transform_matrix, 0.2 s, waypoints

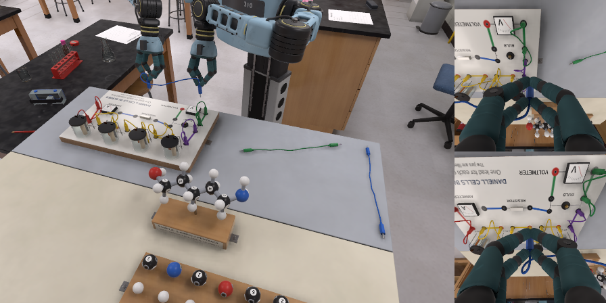R 468 -124 1062, 28 13 -95, -40 91 1, 0, tips 19 -5 131, 19 6 131, -19 8 131, -19 -9 131. L 382 49 1072, 28 13 -95, -40 92 0, 0, tips 19 5 131, 19 -6 131, -19 -10 131, -19 7 131. Base. Camera 981 673 1585, -54 -46 -70, -66 75 2
right matrix: -0.870 -0.404 0.283 0.468 -0.382 0.915 0.131 -0.124 -0.312 0.006 -0.950 1.062; gripper: 0.000; thumb: 0.019 -0.005 0.131; index: 0.019 0.006 0.131; middle: -0.019 0.008 0.131; ring: -0.019 -0.009 0.131
left matrix: -0.872 -0.400 0.282 0.382 -0.380 0.916 0.127 0.049 -0.309 0.003 -0.951 1.072; gripper: 0.000; thumb: 0.019 0.005 0.131; index: 0.019 -0.006 0.131; middle: -0.019 -0.010 0.131; ring: -0.019 0.007 0.131
base: 0.000 0.000 0.000

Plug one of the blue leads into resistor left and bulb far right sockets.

right matrix: -0.871 -0.401 0.283 0.468 -0.381 0.916 0.125 -0.125 -0.310 0.001 -0.951 1.052; thumb: 0.019 0.007 0.125; index: 0.019 -0.013 0.121; middle: -0.019 -0.013 0.121; ring: -0.019 0.011 0.121
left matrix: -0.875 -0.394 0.282 0.385 -0.375 0.919 0.121 0.043 -0.307 0.000 -0.952 1.067; thumb: 0.019 -0.007 0.125; index: 0.019 0.014 0.121; middle: -0.019 0.010 0.121; ring: -0.019 -0.011 0.121
